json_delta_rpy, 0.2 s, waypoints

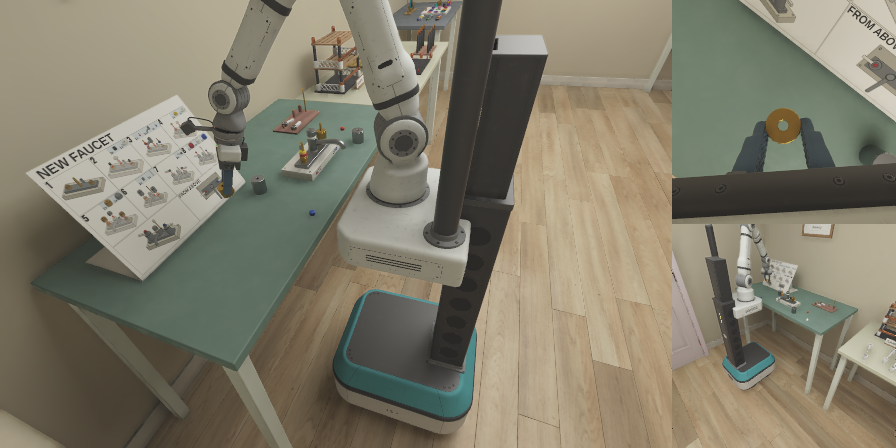R 461 172 995, 23 19 -95, 64 -77 0, 33. Base. Camera -87 745 1457, 31 -70 -64, -93 -35 -8

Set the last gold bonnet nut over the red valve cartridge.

{"arm": {"position": {"x": -11.1, "y": -54.9, "z": 5.7}, "rotation": {"roll": 0.3, "pitch": -1.1, "yaw": 10.0}, "grip": 0.24}}
